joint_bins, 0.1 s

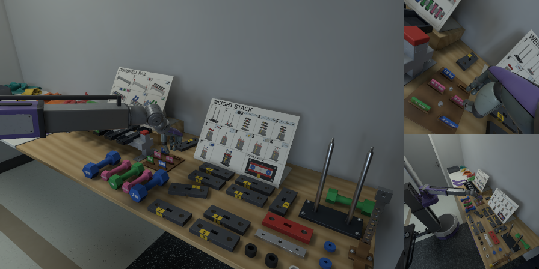R joints 35 84 237 22 -53 -38, 744 -406 80, 0 1 -100, 100 -10 0, 18, tips 15 31 122, 23 64 123, 6 64 123, -9 31 79, -18 32 70. Torso joints 621. Base. Camera -130 -1003 630, 81 41 -41, 46 -89 2

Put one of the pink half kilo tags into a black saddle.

128 127 129 128 129 127 51 128 128 128 128 128 128 128 128 128 128 128 128 128 128 128 128 128 128 128
